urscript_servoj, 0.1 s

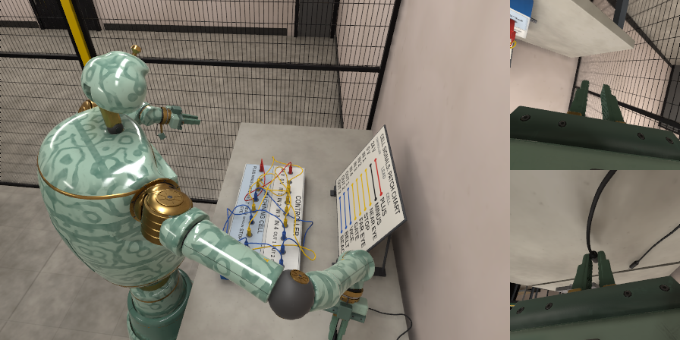R joints 75 71 -103 81 -137 109 -58, 313 -559 51, -47 -27 -84, 60 -80 -8, 11. L joints -29 46 24 131 -148 43 -1, 424 387 192, 89 -16 -42, 17 98 0, 22. Torso joints 408. Base. Camera -83 -785 1024, 42 62 -67, 81 -58 -2
servoj([1.3058, 1.2322, -1.8002, 1.4222, -2.3847, 1.9085, -1.0188]) # right
rq_move(229) # right
servoj([-0.5010, 0.8100, 0.4201, 2.2930, -2.5746, 0.7455, -0.0239]) # left
rq_move(205) # left
set_torso([0.408])
set_base([0.000, 0.000, 0.0000])

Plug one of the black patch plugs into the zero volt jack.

servoj([1.3758, 1.2476, -1.7556, 1.5636, -2.3664, 1.9599, -1.0220]) # right
rq_move(254) # right
set_base([0.000, 0.000, 0.0004])
